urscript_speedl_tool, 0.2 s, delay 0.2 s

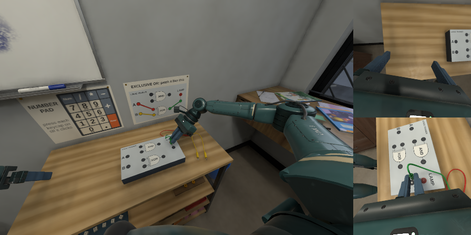R -19 419 403, -61 74 -28, -40 1 92, 11. L -429 329 167, -7 87 49, 99 0 13, 110. Base. Camera 1289, 0 58 81, 100 0 0

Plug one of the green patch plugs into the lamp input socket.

speedl(in_tool([-0.008, -0.015, -0.006, -0.01, 0.04, -0.01]), a=5) # right
rq_move(255) # right
speedl(in_tool([0.000, 0.000, 0.000, 0.00, 0.00, 0.00]), a=5) # left
rq_move(0) # left
set_base([0.000, 0.000, 0.00])
